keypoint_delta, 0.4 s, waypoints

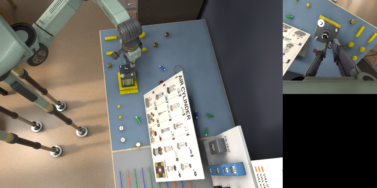R -26 932 474, 0 100 0, -53 0 85, 18. Base. Camera 1938, 2 95 33, 100 -2 0

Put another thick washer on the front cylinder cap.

R501501501496501504503500494 B500500500
